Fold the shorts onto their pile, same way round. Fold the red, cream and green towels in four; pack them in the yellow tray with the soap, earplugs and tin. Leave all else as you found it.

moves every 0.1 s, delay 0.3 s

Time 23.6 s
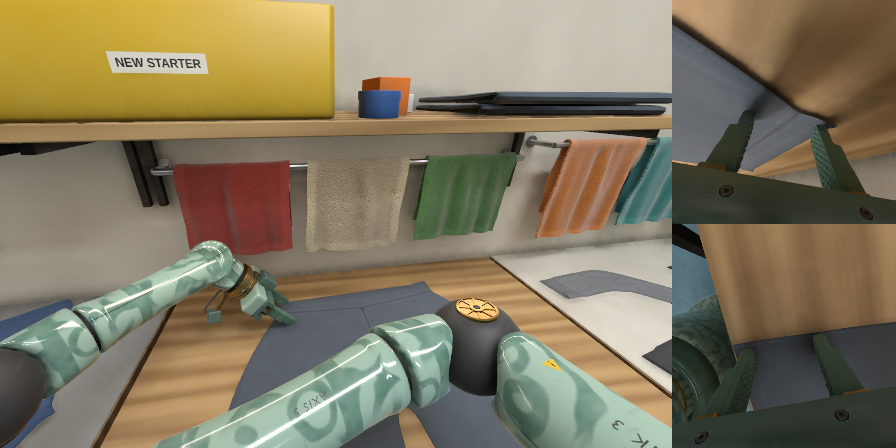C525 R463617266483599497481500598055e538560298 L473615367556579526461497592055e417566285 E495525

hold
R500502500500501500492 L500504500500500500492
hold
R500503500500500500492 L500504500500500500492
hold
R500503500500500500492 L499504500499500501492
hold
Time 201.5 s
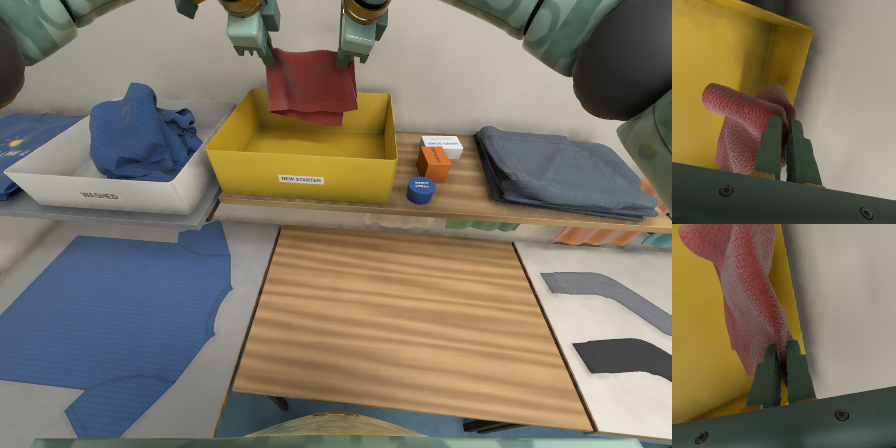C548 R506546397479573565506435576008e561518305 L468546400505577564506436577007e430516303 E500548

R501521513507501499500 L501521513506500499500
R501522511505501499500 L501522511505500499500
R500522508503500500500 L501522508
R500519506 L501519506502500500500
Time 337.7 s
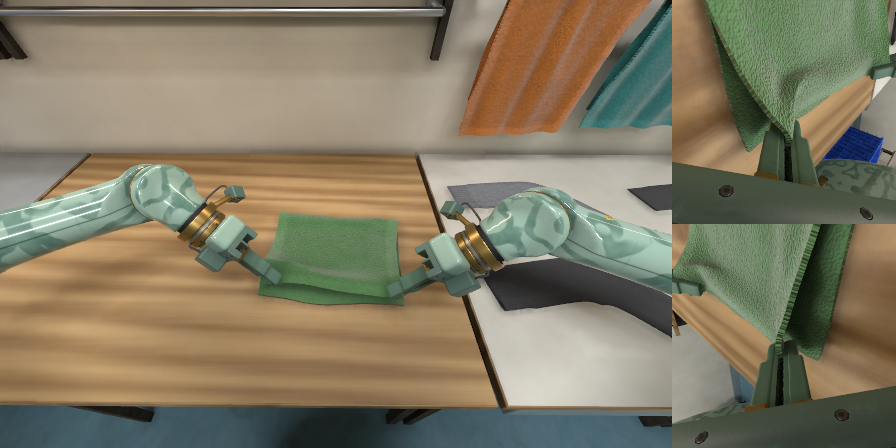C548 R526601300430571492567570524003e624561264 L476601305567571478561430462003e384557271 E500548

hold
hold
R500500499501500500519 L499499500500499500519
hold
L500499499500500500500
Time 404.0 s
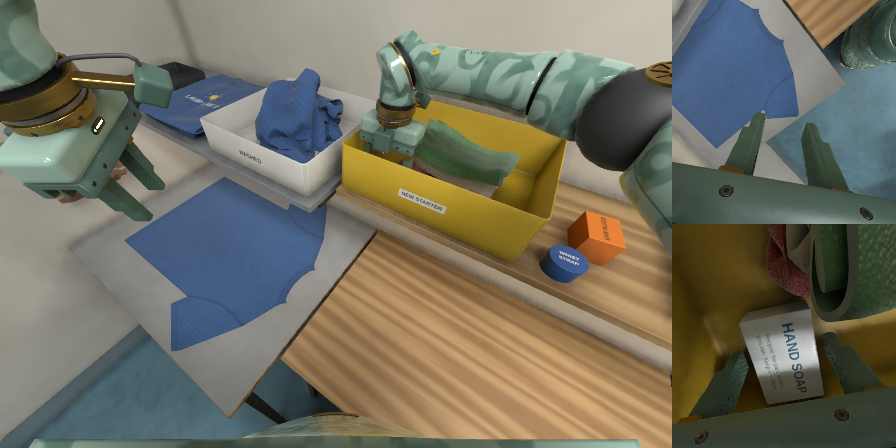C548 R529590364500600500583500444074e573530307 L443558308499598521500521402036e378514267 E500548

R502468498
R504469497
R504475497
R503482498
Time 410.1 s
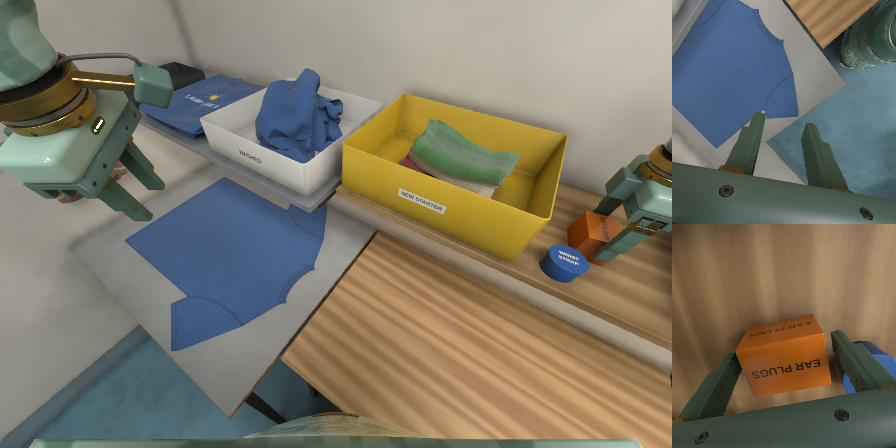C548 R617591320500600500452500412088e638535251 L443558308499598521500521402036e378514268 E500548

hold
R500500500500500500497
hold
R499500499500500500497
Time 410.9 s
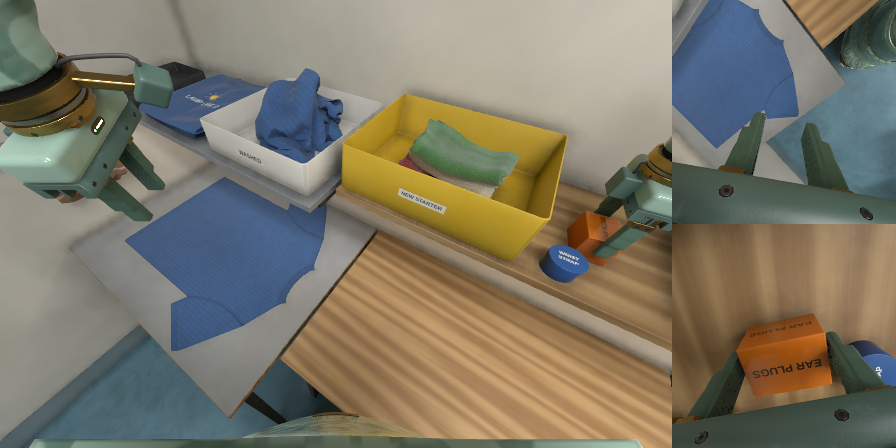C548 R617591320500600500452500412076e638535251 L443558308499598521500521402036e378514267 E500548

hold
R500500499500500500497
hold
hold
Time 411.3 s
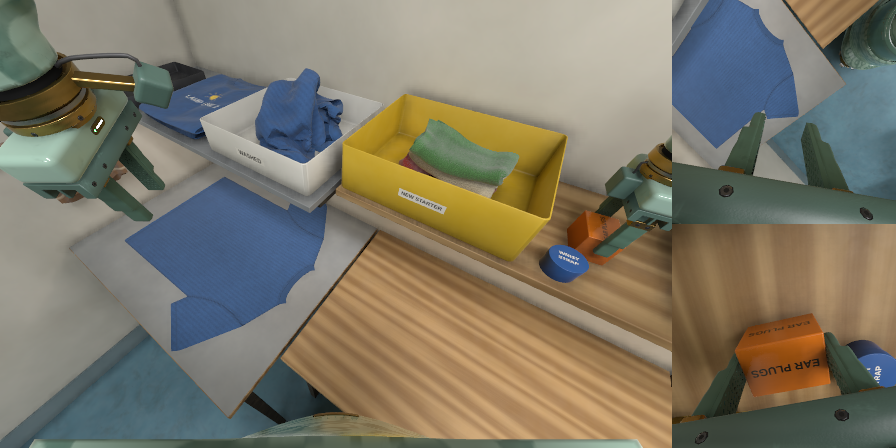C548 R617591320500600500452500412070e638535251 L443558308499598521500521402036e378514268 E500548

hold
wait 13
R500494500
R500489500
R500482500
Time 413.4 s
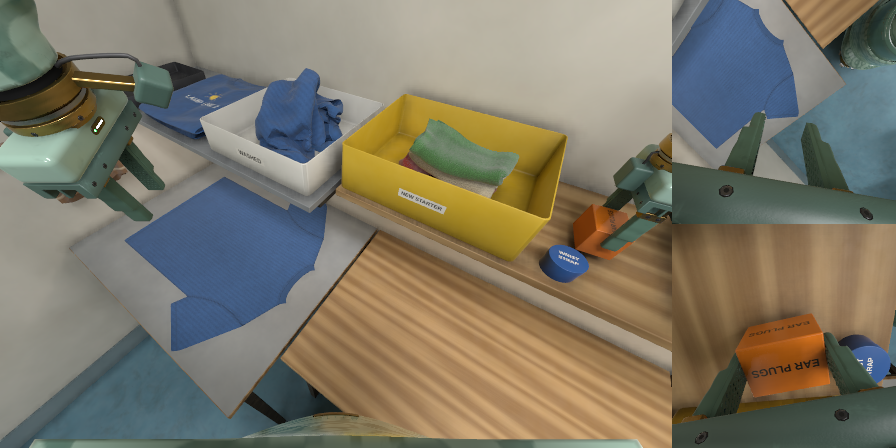C548 R617584320500600500452500412069e637533251 L443558308499598521500521402036e378514267 E500548

R496472500500494500500
R494472501500490500500
R491473501499487500500
R489475501499486499500
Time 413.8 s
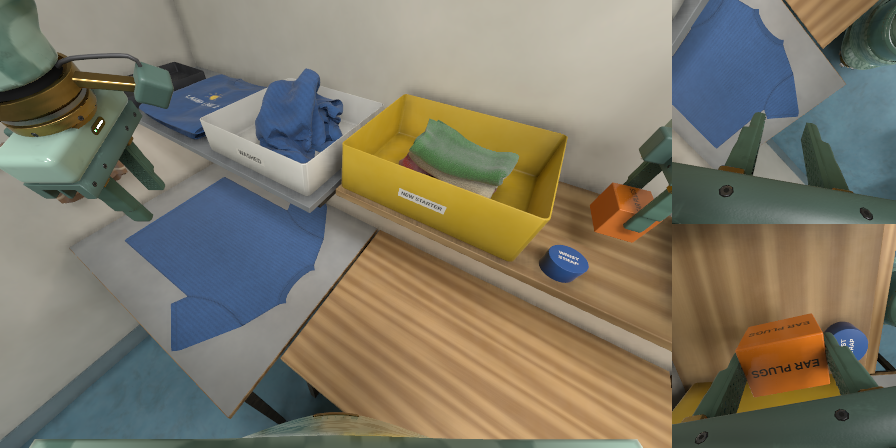C548 R616571320500600501456501410069e637529252 L443558309499598521500521402036e378514268 E500548

R487478501500485499500
R487485501500485500500
R486491502500486500500
R486495503500486500500
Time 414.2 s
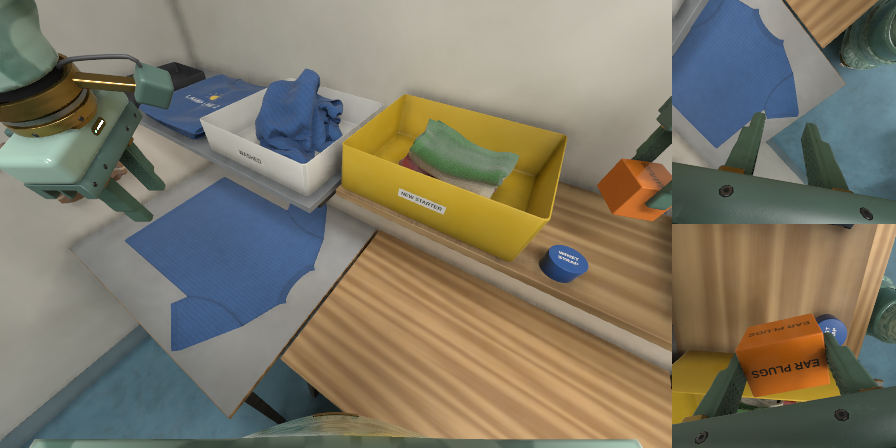C548 R611561321501600501475501403069e635524255 L443558308499598521500521402036e378514267 E500548

R484497503500485500500
R483497503500486500500
R482497504500486500500
R481498504500486501500
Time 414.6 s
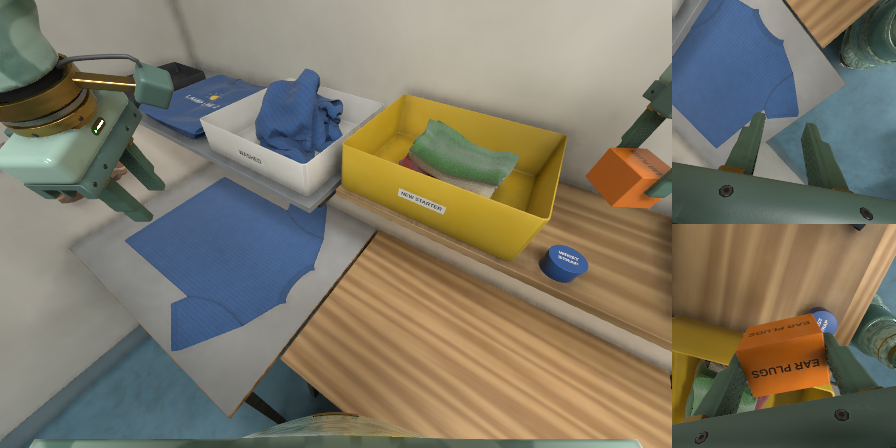C548 R605558322501600501497501400069e633522258 L443558308499598521500521402036e378514268 E500548

R480498505500485501500
R480498505500485500500
R481498505500486500500
R480499505500486500500
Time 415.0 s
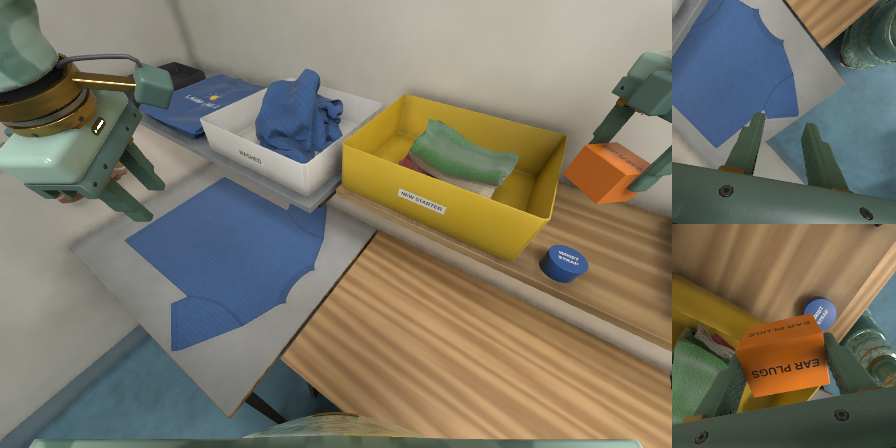C548 R598557324500600501515501401069e631520261 L443558308499598521500521402036e378514268 E500548

R480499505500486500500
R481499505500486500500
R481499505500486500500
R482500505500485501500e491492509
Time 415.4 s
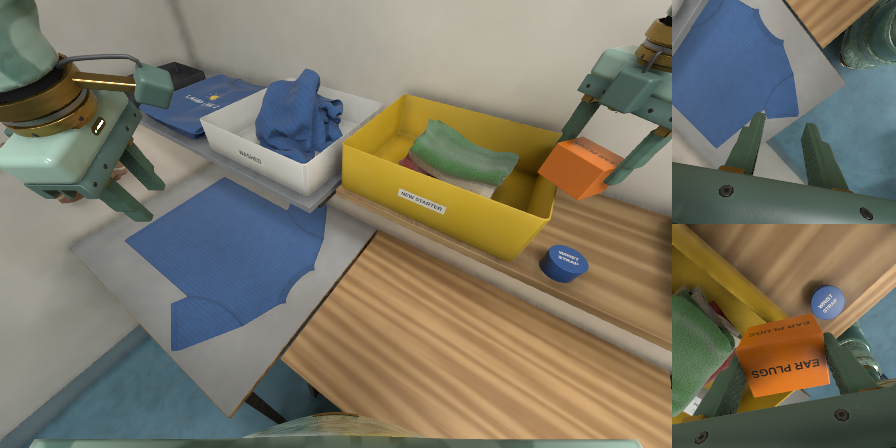C548 R588557327500600500539500408069e627517268 L443558308499598521500521402036e378514268 E500548

R482502505500485501500e491493509
R483503505500486500500e492498510
R483505504500486500500e492500511
R483507505500486500500
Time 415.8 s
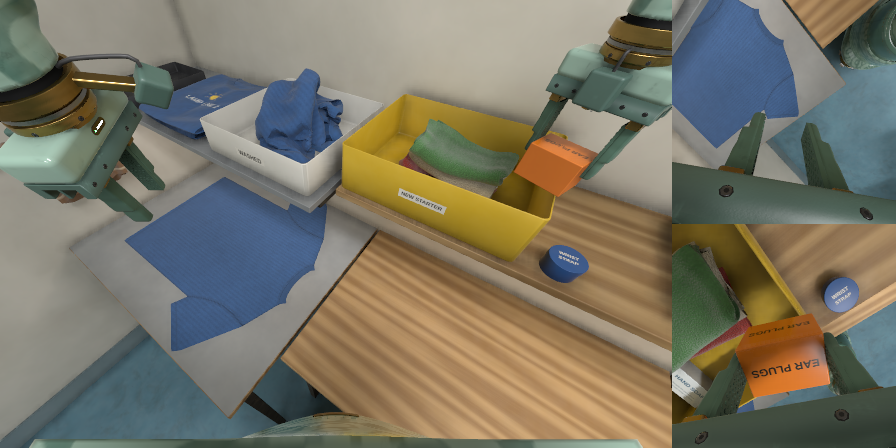C548 R580557329500600500558501418069e623514272 L443558308499598521500521402036e378514268 E500548

R483508505500486500500
R485508504501487501500
R487507503501489501500
R491506502500492500500
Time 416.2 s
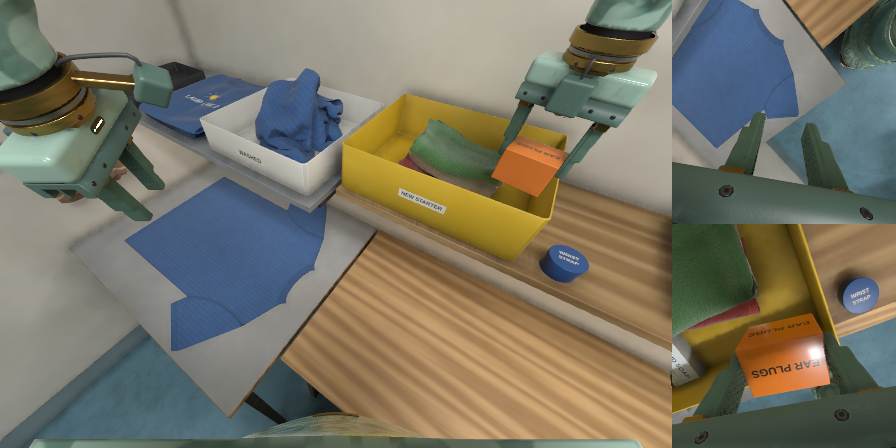C548 R573560332500600500574500432069e620514277 L443558308499598521500521402036e378514267 E500548

R494504502500494500500
R496502501
hold
hold
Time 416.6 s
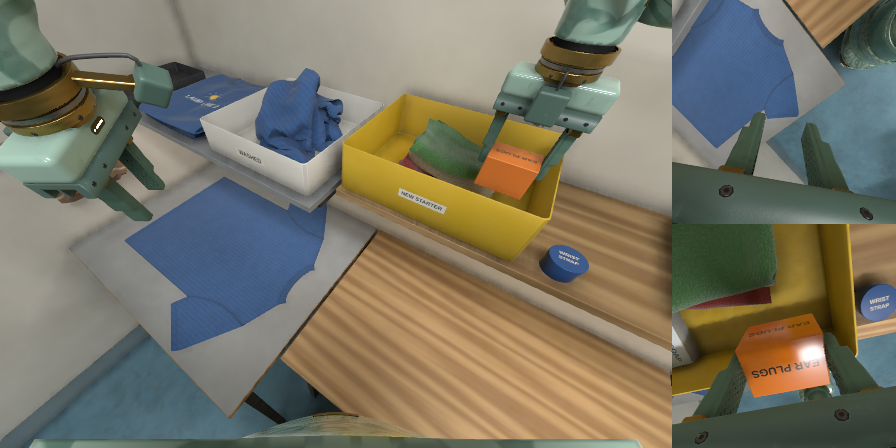C548 R569562333500600500581501442069e618515279 L443558308499598521500521402036e378514268 E500548

hold
R500503499
R500507498
R500512497
R500516497
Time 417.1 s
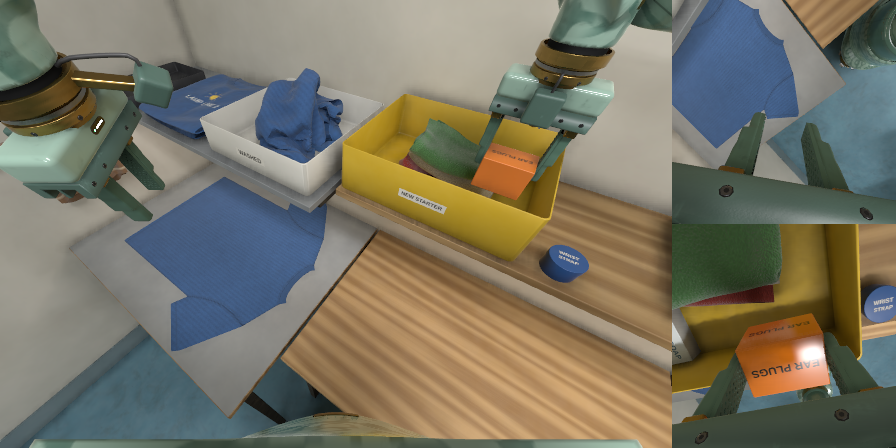C548 R568563333499600501582501443069e618515280 L443558308499598521500521402036e378514268 E500548

R500518498499499500500
R500518498
R499518499
R499518499
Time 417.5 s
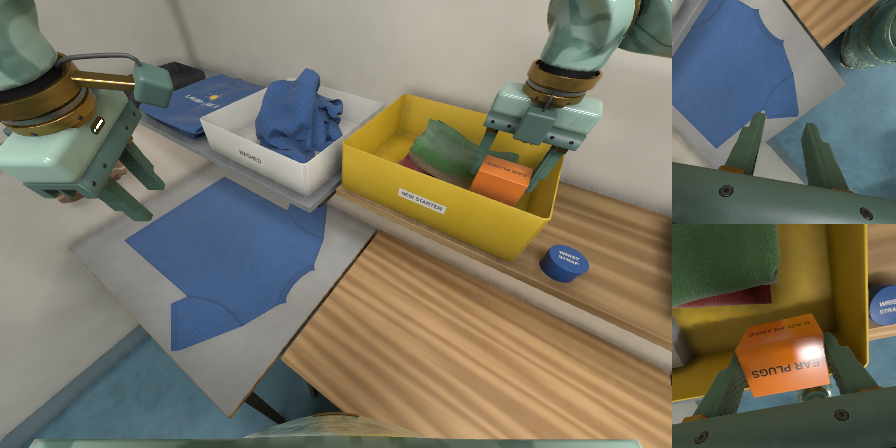C548 R568570332500600500583500444069e619519280 L443558308499598521500521402036e378514268 E500548

R500518499
R500518499
R500518499
R500518500
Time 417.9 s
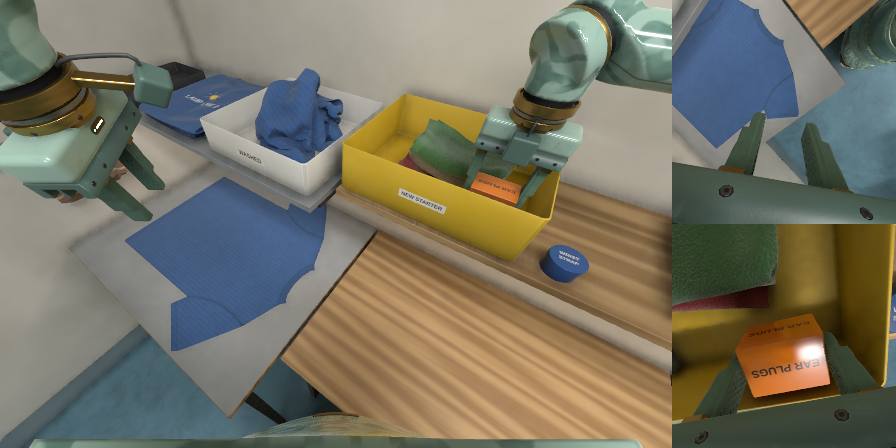C548 R568578332500600500583500444069e619523281 L443558308499598521500521402036e378514267 E500548

R500514500
R500509499
R500504499
hold
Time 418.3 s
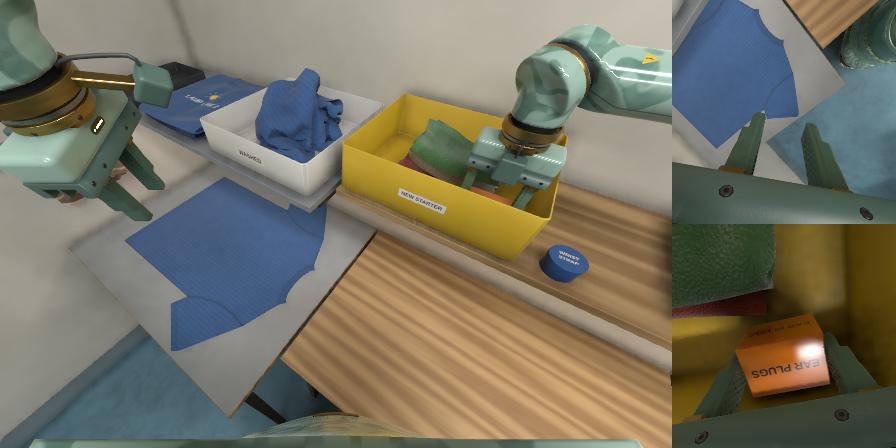C548 R568585332500600500583500444069e620526281 L443558308499598521500521402036e378514267 E500548

hold
R499500500
R500502500
R500503499
R500504499
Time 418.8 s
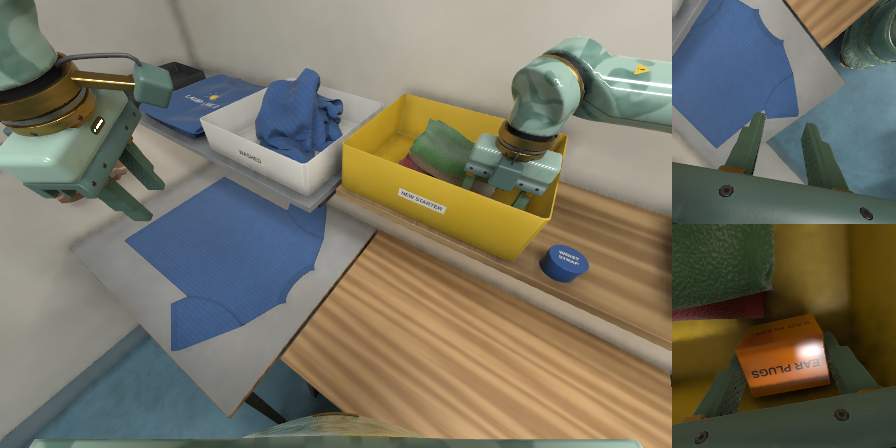C548 R568587332500600500583500444069e620527281 L443558308499598521500521402036e378514267 E500548

R500504499
R500504500
R500504500
R500504500
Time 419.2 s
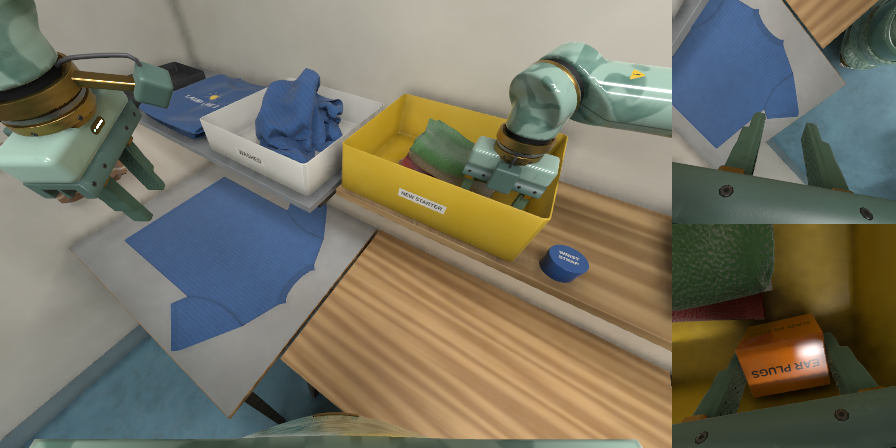C548 R568588332500600500583500444069e620528282 L443558308499598521500521402036e378514268 E500548

R500504499
R500499499
R500499499500500500496
R500499500500500500509
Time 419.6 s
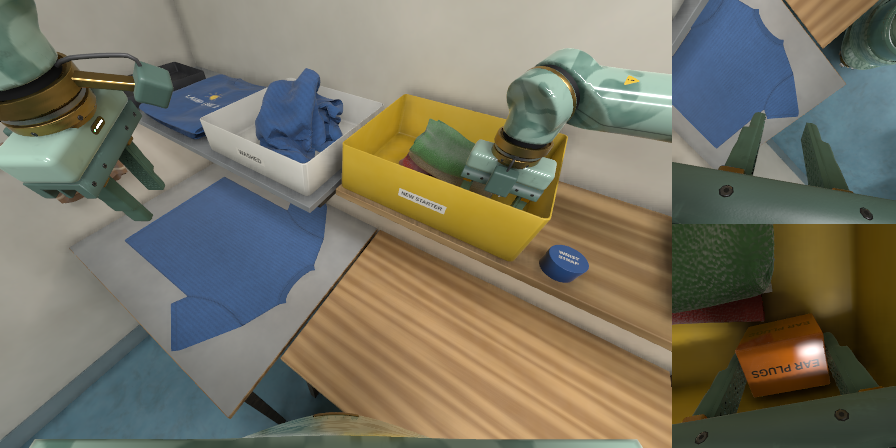C548 R568590332500600500583500444069e620528282 L443558309499598521500521402036e378514268 E500548

hold
hold
hold
R500500500500500500514
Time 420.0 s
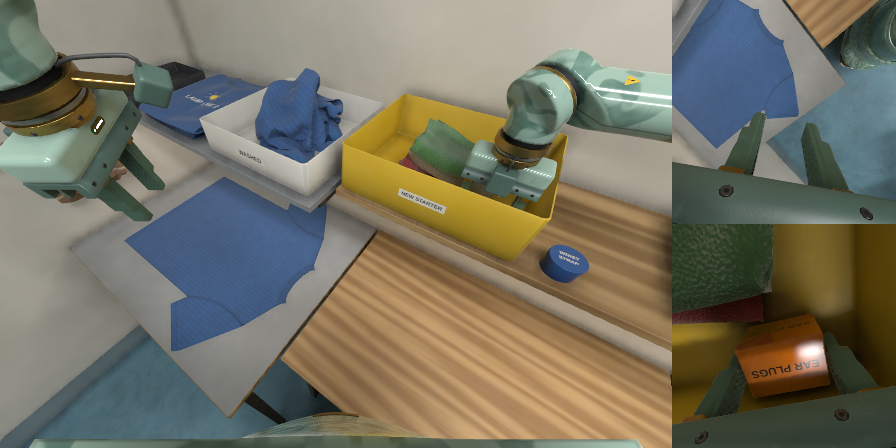C548 R568589332500600500583500444069e620528282 L443558308499598521500521402036e378514268 E500548

hold
hold
hold
hold
hold
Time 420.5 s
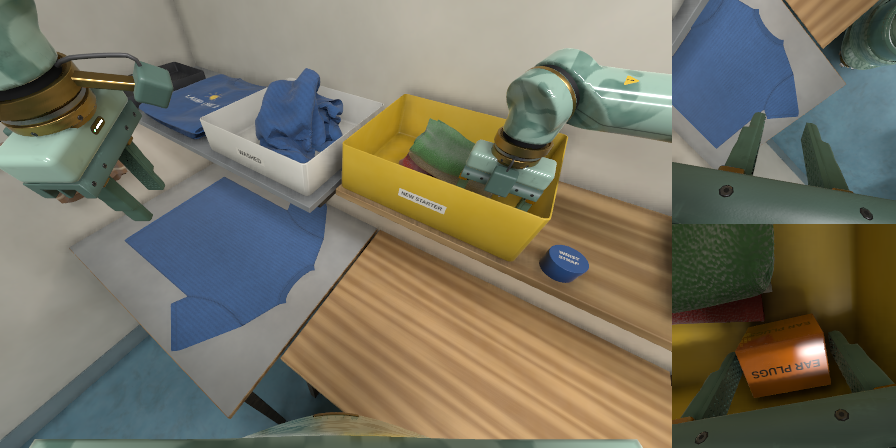C548 R568589332500600500583500444083e620528282 L443558308499598521500521402036e378514267 E500548

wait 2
R500488499
R500476499501501500500
R500471499
R501472499
R501473499
R502473499
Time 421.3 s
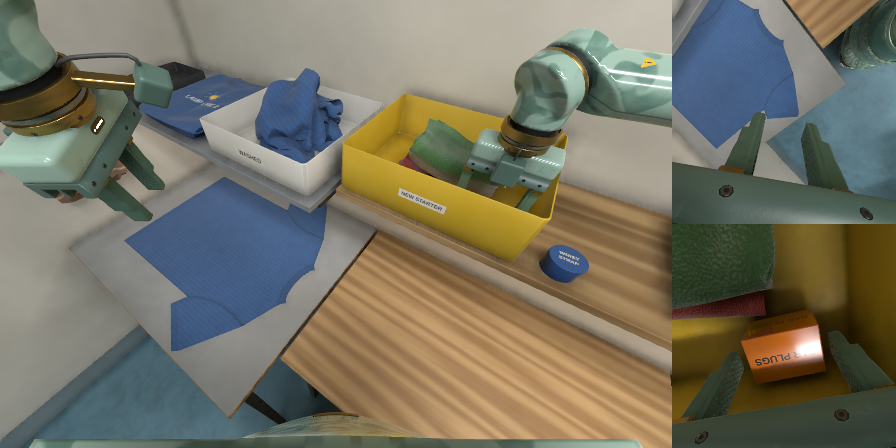C548 R568582332500600501582500443083e620525281 L443558308499598521500521402036e378514267 E500548

R503473498
R503474497
R502483497
hold
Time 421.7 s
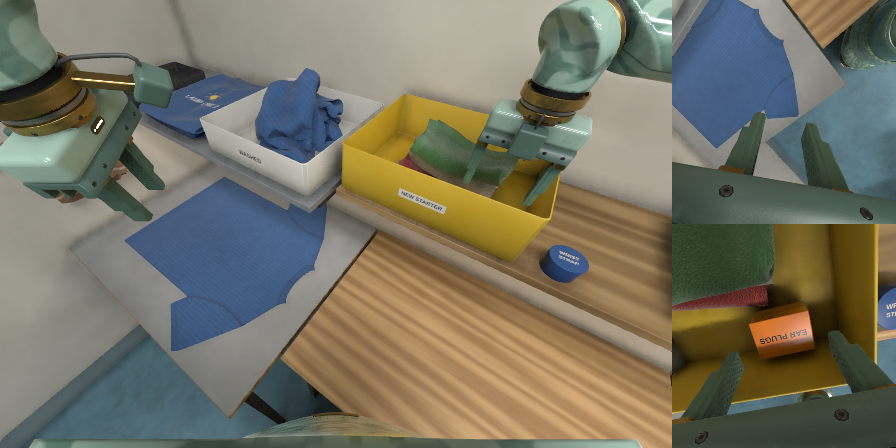C548 R569570331500600501582501443083e620520279 L443558308499598521500521402036e378514267 E500548

hold
hold
hold
R502499498500502500497
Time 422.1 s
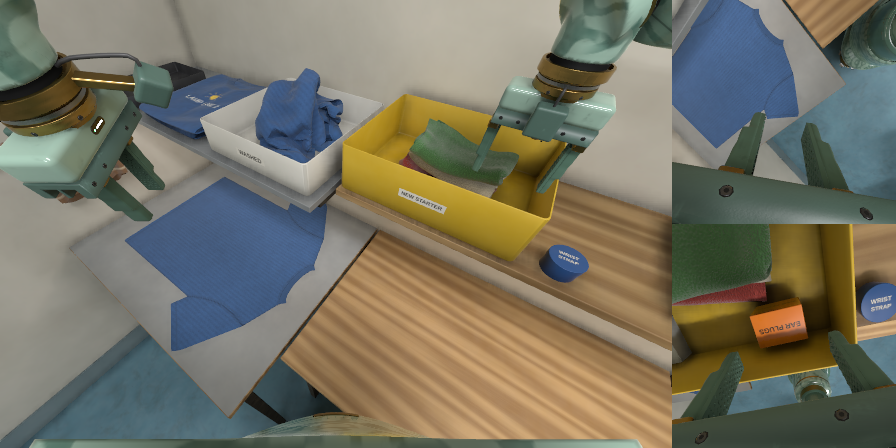C548 R569566331499600500582501443083e620518279 L443558308499598521500521402036e378514268 E500548

R504498497500505500496
R507497495500509500500
R509496493499512500500
R511495491499515500500
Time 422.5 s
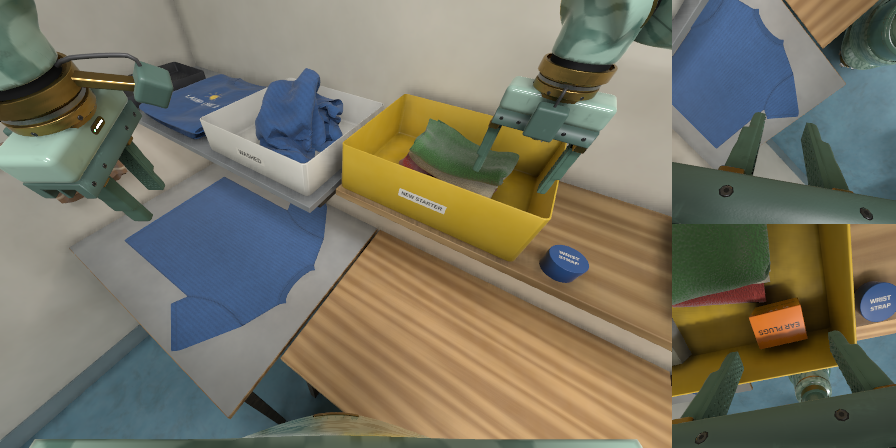C548 R570565330500600500580501440079e620518278 L443558308499598521500521402036e378514268 E500548

R512495490499517501500
R512496490500517501500
R512497490500517500500
R512498490499517500500
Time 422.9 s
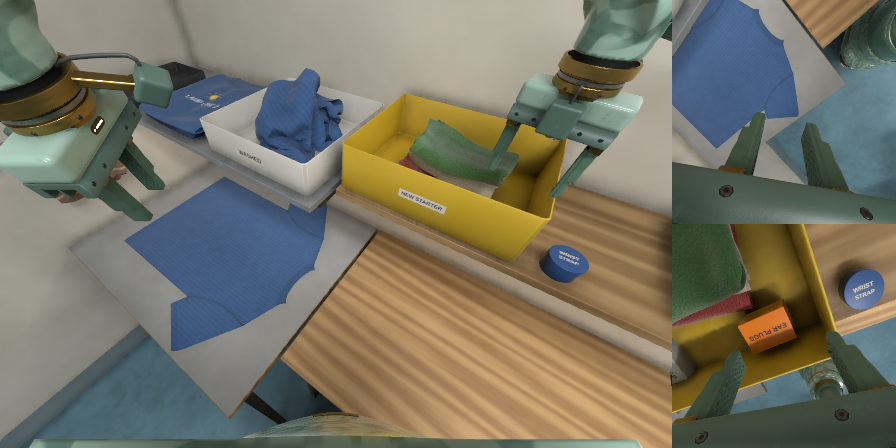C548 R575564327499600499566500425079e624518274 L443558308499598521500521402036e378514267 E500548

R512498491499517501500
R512499490499517501500
R512499490499517501500
R512500490499518501500
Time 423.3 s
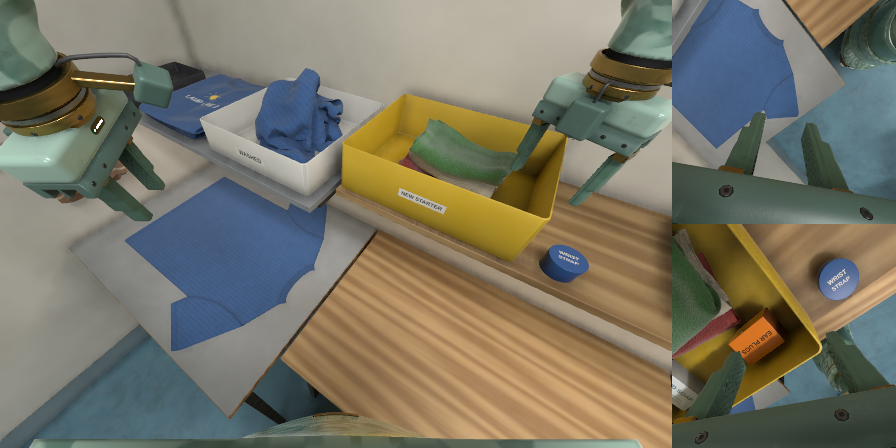C548 R580563323498600499545500410079e627520269 L443558308499598521500521402036e378514267 E500548

R512500490500517500500
R512501490500517500500
R512502490500517501500
R512503490500517501500
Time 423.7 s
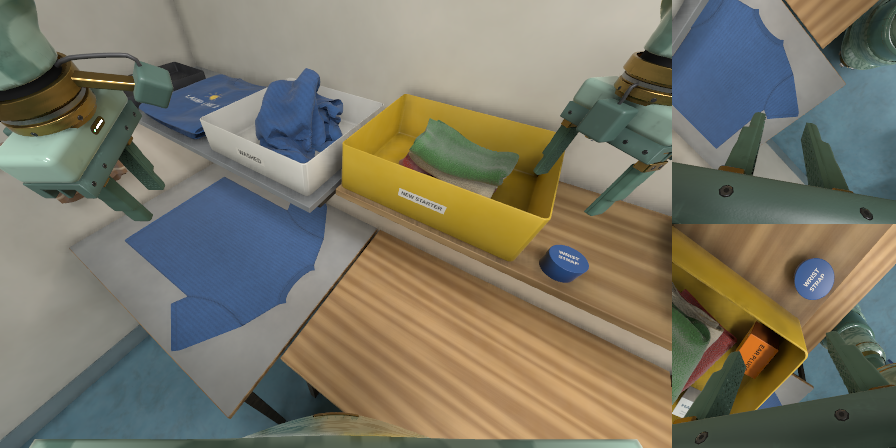C548 R585563319496600499520500402079e631523264 L443558308499598521500521402036e378514268 E500548

R513504490500517501500
R513505490500517501500
R512506491500517501500
R510507492500517501500
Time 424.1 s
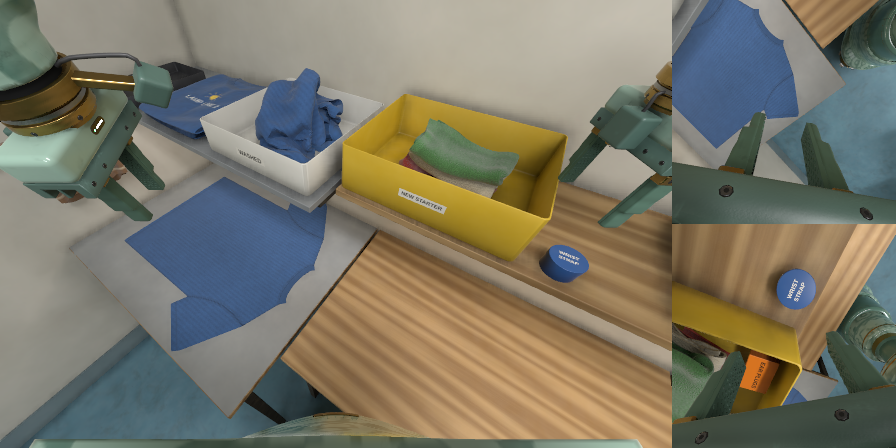C548 R590564314495600501495500400079e635526257 L443558308499598521500521402036e378514267 E500548

R509509492500518501500
R508511493500517501500
R507515494500516501500
R505520495500514501500
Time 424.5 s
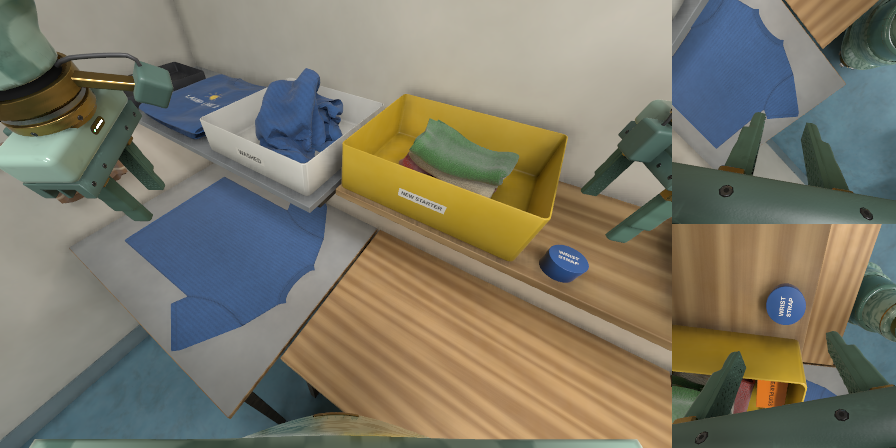C548 R595567311494600502469500405079e637530251 L443558308499598521500521402036e378514268 E500548

R504524496500512501500
R503521497500510501500
R501514498501507501500
R500507499
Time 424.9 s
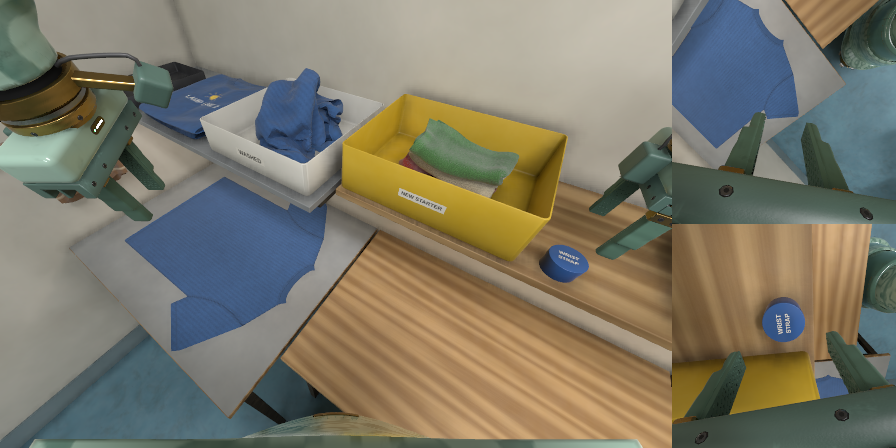C548 R598576309493600504449500414079e639534246 L443558308499598521500521402036e378514268 E500548

hold
hold
hold
hold
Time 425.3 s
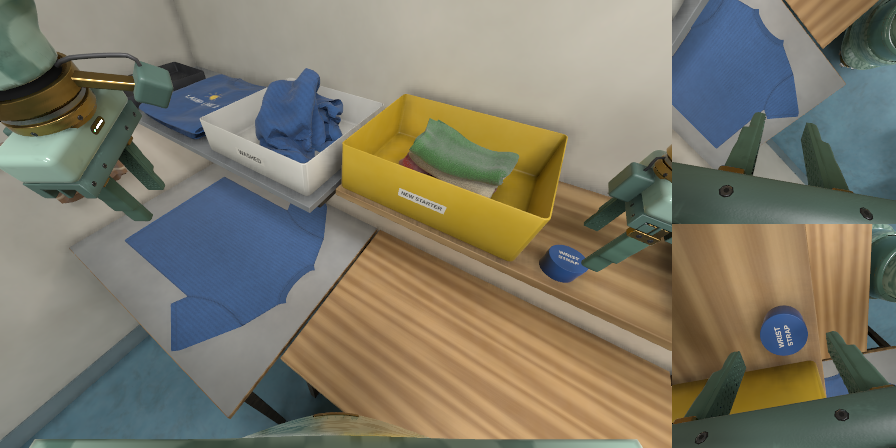C548 R598580308493600505444500417079e639536245 L443558308499598521500521402036e378514268 E500548

R500507500
R499515501
R498518501
R498518501
R498518501
R499518501
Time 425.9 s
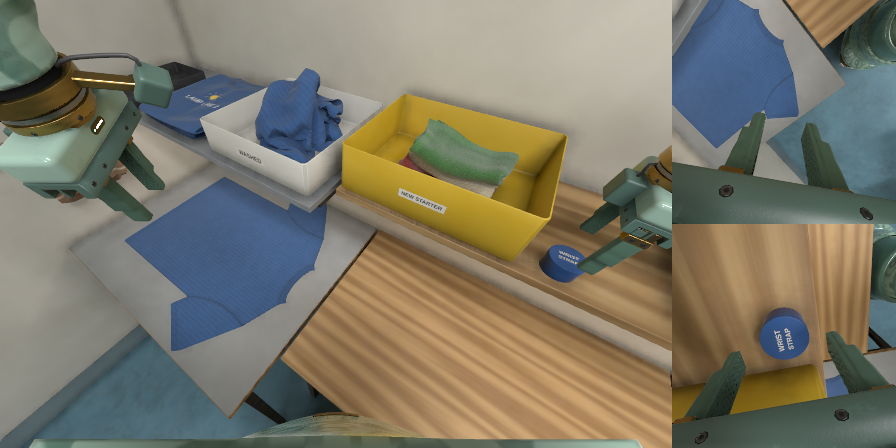C548 R598584309493600505444500417079e639536245 L443558308499598521500521402036e378514268 E500548

R499517501
R499516501
R499510500
hold
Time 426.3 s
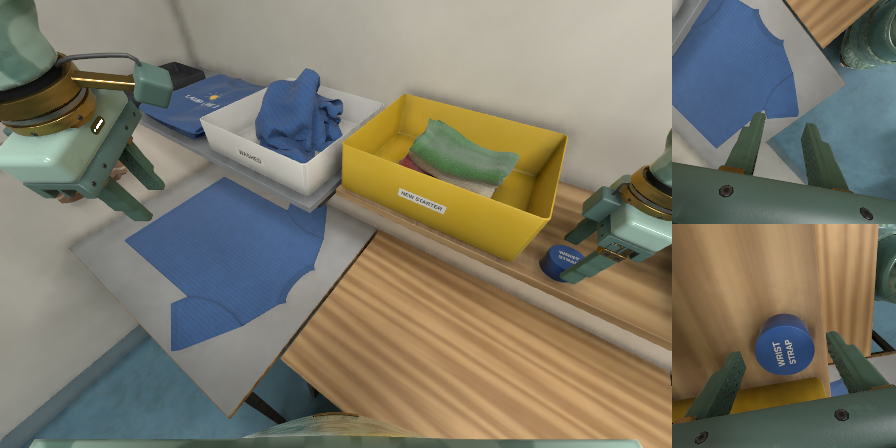C548 R597592309493600505444500417079e639538245 L443558308499598521500521402036e378514268 E500548

hold
hold
R500499500500500500497
hold
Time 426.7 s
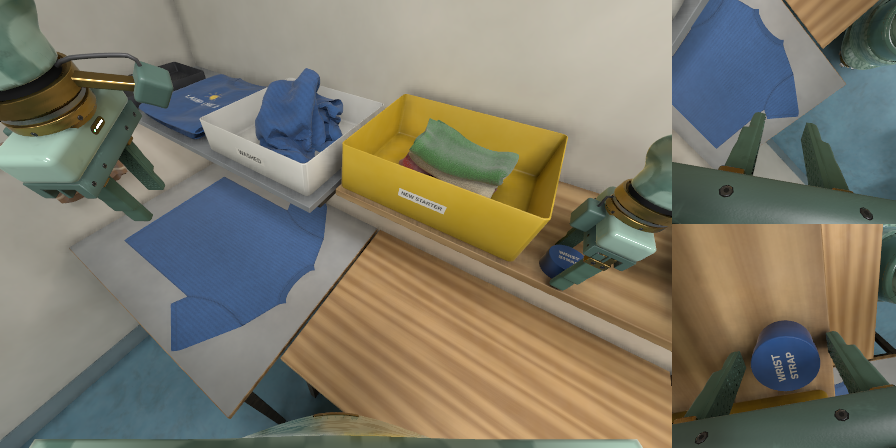C548 R597596309493600505444500417079e639538246 L443558308499598521500521402036e378514268 E500548

R500500500500500500497
hold
R500500499500500500497
hold
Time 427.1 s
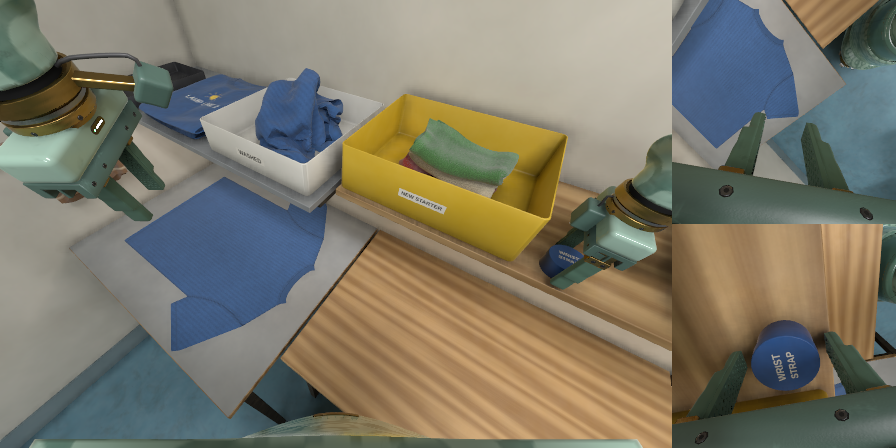C548 R597596310493600505444500417073e639538246 L443558308499598521500521402036e378514267 E500548

R500499500500500500497
hold
R500499500500500500497
hold
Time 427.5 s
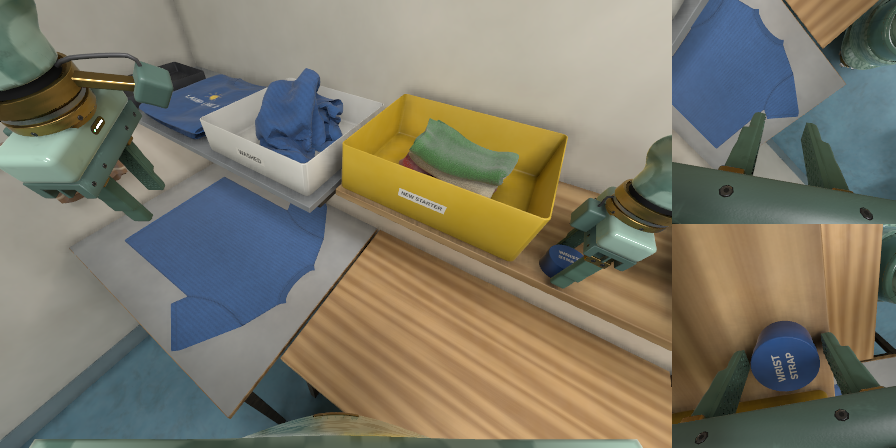C548 R597596309493600505444500417067e639538246 L443558308499598521500521402036e378514268 E500548

R500500499500501500497
hold
R500500500500500500497
hold
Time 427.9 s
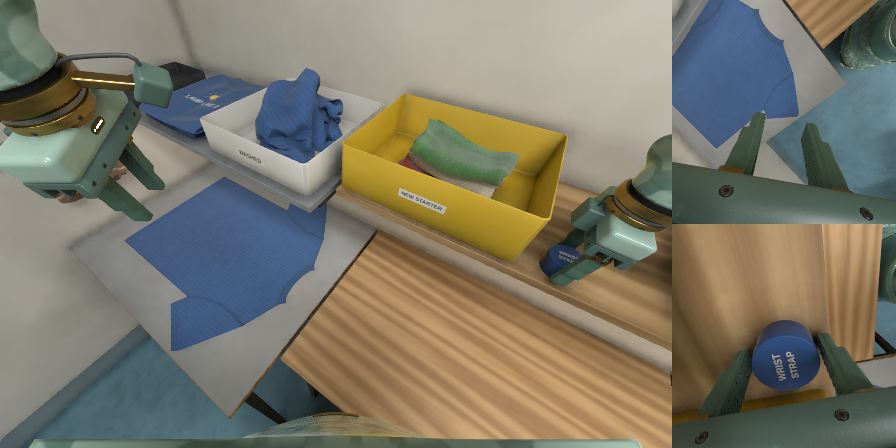C548 R597596309493600505443500418061e639538246 L443558308499598521500521402036e378514268 E500548

R499500500500500500497
hold
R500499499500500500497
hold
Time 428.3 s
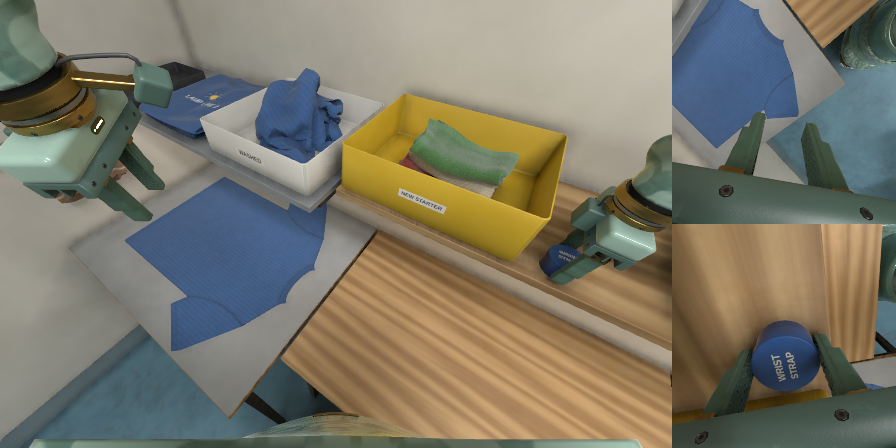C548 R597596310493600505443500418056e639538246 L443558308499598521500521402036e378514268 E500548

hold
R500500500
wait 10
R501494499
R501488498
R502481498
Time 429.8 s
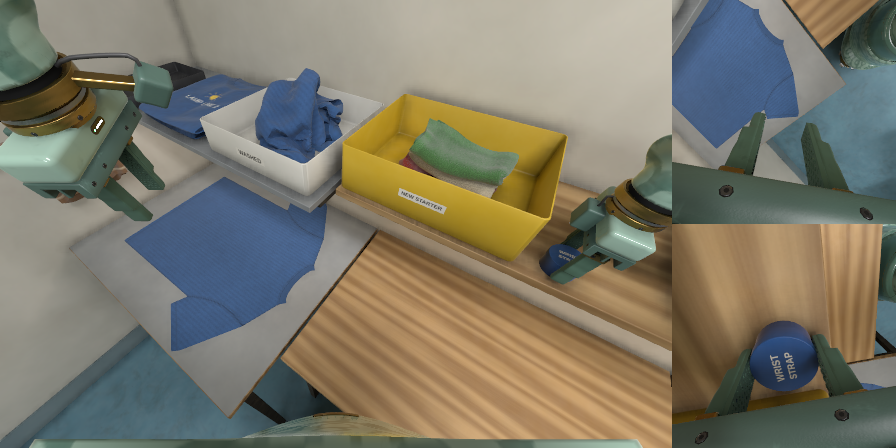C548 R597596310493600505443500418055e639538246 L443558308499598521500521402036e378514268 E500548

R502476498
R502472498500499500500
R501470498
R501471499500498500500
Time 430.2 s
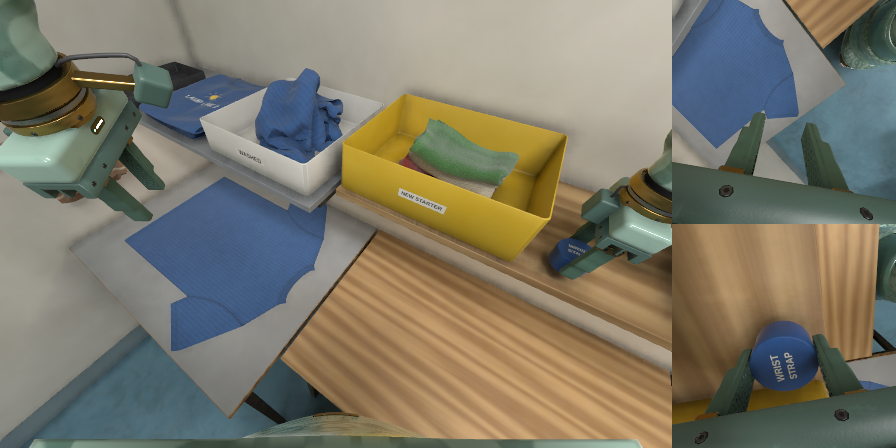C548 R598588309493600505443500418055e639537245 L443558308499598521500521402036e378514268 E500548

R500472500500495500500e499490504 Le500500500
R498472502500491500500
R497472503500487499500
R496475504500485499500
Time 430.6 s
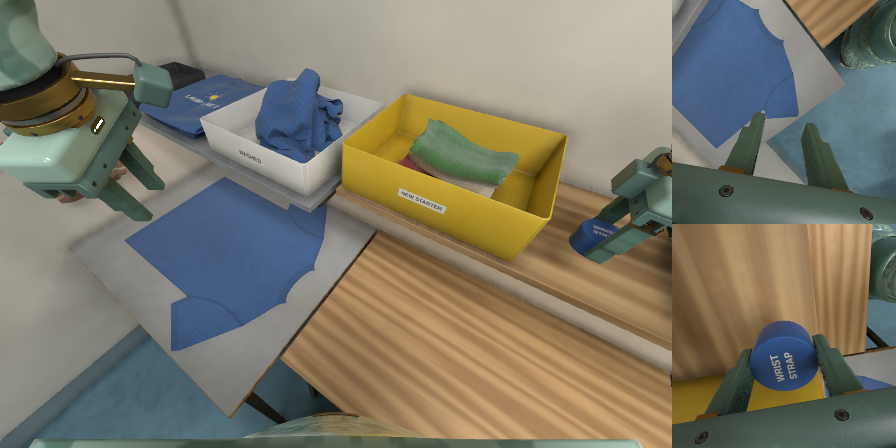C548 R598576309492600505447500415055e639535245 L443558308499598521500521402036e378514268 E500548

R494479505500485500500
R493485506500485500500
R492491506500485500500
R490495508500485500500
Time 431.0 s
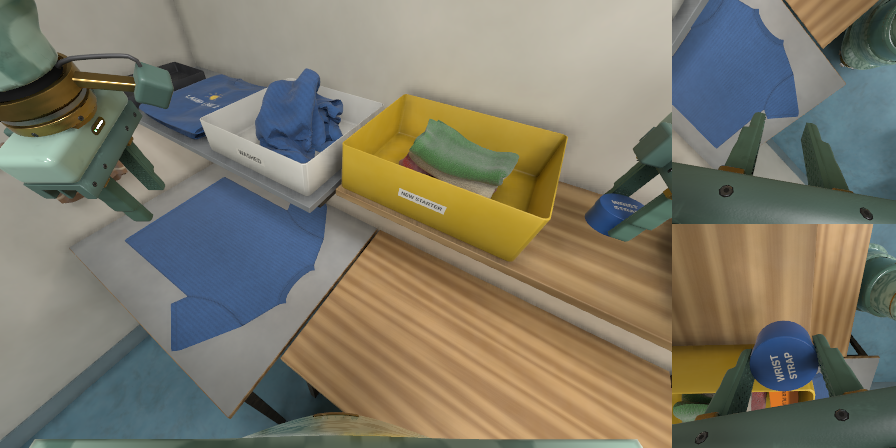C548 R596565310492600503465500406055e638530250 L443558308499598521500521402036e378514268 E500548

R488496509500485500500
R486497510500485500500
R484497511500486500500
R482497513500486500500
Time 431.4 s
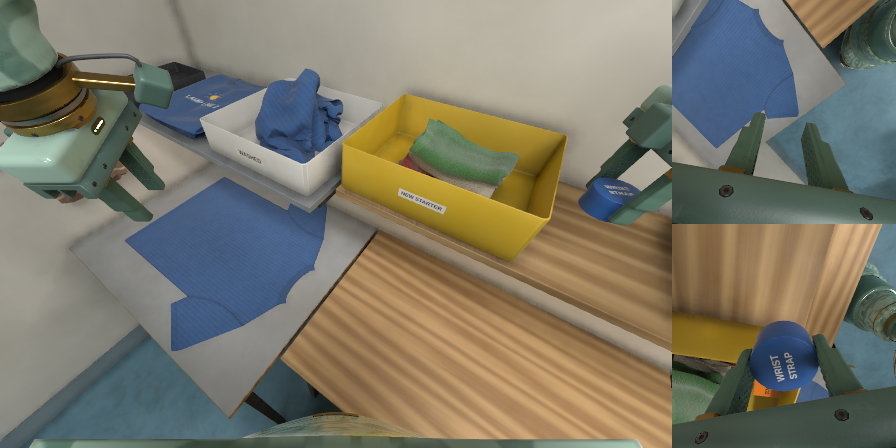C548 R592562314491600501487500401055e635527255 L443558308499598521500521402036e378514268 E500548

R481498514500485500500
R480498514500485500500
R479498515500485500500e486488520
R479499515501486500500
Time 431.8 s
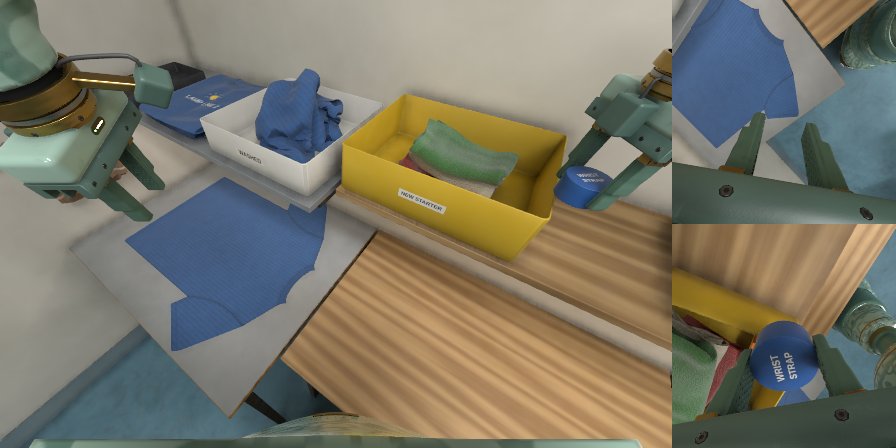C548 R585562319491600499509500400055e631524264 L443558308499598521500521402036e378514268 E500548

R479498515501486500500
R479499515500485500500
R479499516500485500500
R479500517500485500500
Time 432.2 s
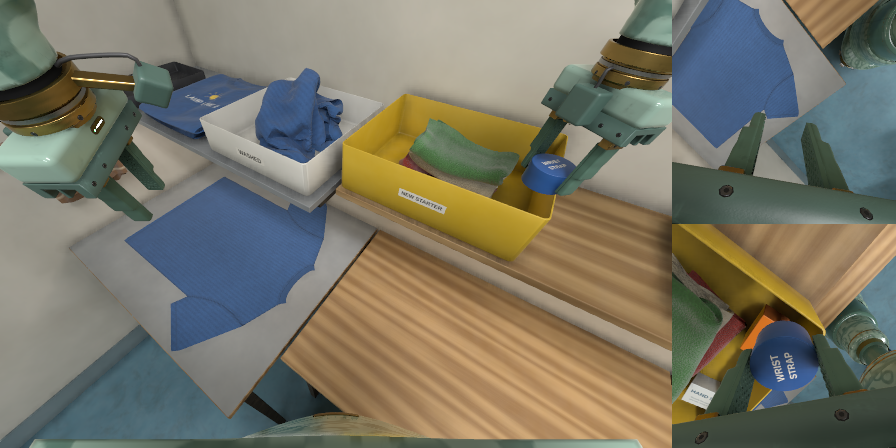C548 R576561326492600497530500405055e625519272 L443558308499598521500521402036e378514268 E500548

R479501517500485500500
R478502518500485501500
R477502519501485501500
R477503519501485500500
